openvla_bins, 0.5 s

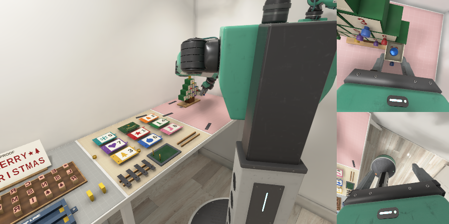R 726 -358 937, 5 90 43, 98 4 -20, 110. L 288 -158 1484, -30 65 70, 71 -33 62, 47. Base. Camera 1366, -6 -90 -43

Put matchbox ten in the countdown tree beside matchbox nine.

128 128 128 128 128 128 255 112 122 142 127 128 128 143 128 128 128
